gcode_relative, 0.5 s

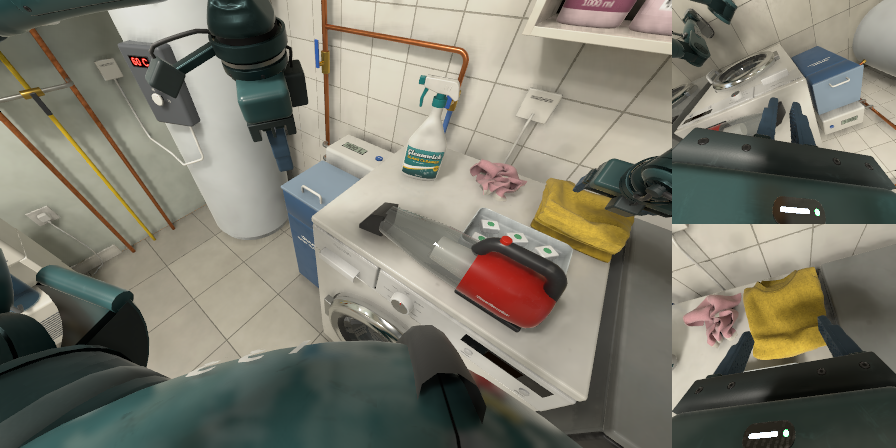R 617 -369 142, 66 -29 -69, -41 -91 0, 90. L 380 191 269, 19 2 -98, 83 53 17, 18. Base. Head 18 47. Camera 105 24 466, 65 21 -73, 31 -95 0

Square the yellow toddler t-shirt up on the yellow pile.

T1 G91 G1 X-23.6 Y-36.7 Z0.0 A-0.1 B0.3 C-3.3 S89.7
M100 (base) 0.0 -0.1 3.6
